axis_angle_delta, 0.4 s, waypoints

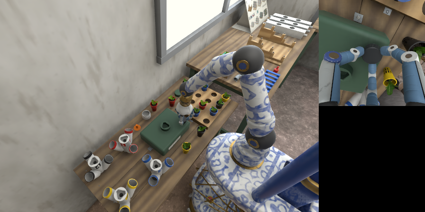R 433 9 104, 1 0 -100, -98 18 -1, 34, tips 0 -25 146, 23 13 146, -19 12 145. Base. Camera 104 555 980, 44 -47 -77, -75 -66 -3

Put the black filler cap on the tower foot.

position: 0.0 0.0 -0.6; rotation: -0.04 -1.00 0.01 0.1; gripper: 1.9; thumb: 0.1 2.3 -1.1; index: -2.7 -1.9 -1.7; middle: 2.3 -1.4 -1.4
base: 0.0 0.0 0.0
